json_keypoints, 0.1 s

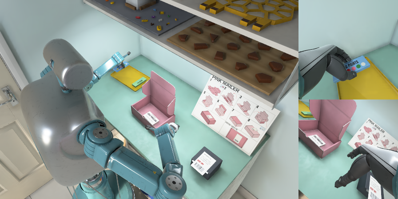R 409 -219 954, -5 17 -98, 97 26 0, 93, tips 15 -8 124, 21 97 127, 4 101 125. L 557 530 885, 42 9 -90, 19 -98 -1, 39, tips 15 -20 124, 22 -73 125, 4 -74 125. Base. Camera -48 -737 1962, 38 57 -73, 81 -58 -3
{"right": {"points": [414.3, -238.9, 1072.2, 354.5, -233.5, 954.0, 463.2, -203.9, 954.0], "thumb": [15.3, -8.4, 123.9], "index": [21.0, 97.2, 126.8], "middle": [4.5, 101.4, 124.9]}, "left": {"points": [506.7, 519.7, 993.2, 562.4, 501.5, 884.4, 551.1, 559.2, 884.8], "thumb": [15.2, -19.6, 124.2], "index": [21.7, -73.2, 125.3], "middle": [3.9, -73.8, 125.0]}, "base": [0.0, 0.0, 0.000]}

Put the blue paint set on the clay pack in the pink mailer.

{"right": {"points": [414.3, -239.0, 1072.0, 354.3, -233.6, 953.8, 463.3, -204.0, 953.8], "thumb": [15.5, -9.1, 123.6], "index": [21.2, 101.4, 124.9], "middle": [4.4, 101.4, 124.9]}, "left": {"points": [495.8, 498.7, 1032.3, 548.5, 483.6, 923.3, 543.4, 527.5, 923.7], "thumb": [18.3, -51.4, 114.3], "index": [20.4, -51.8, 119.5], "middle": [4.2, -63.3, 121.9]}, "base": [-0.1, 0.0, 0.000]}
